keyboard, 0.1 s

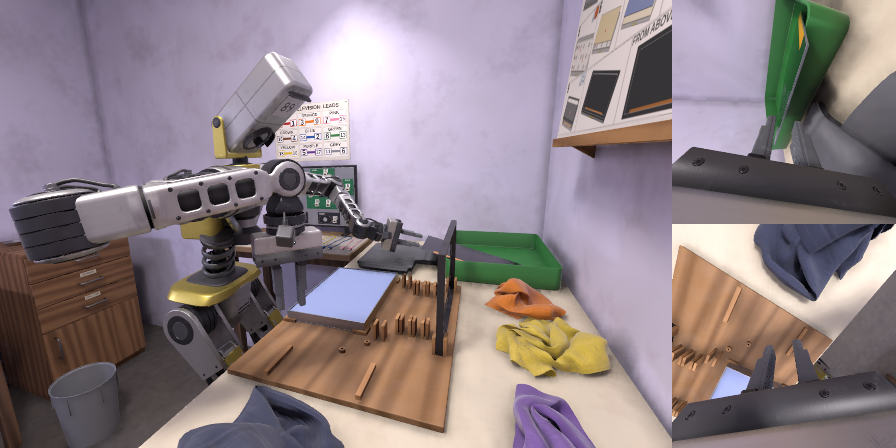R -87 238 530, 0 100 0, -93 0 -37, 26. L 281 301 1143, 97 25 4, -25 96 10, 24. Base. Camera 401, -1 20 98, 100 4 0

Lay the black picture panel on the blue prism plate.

L> d3
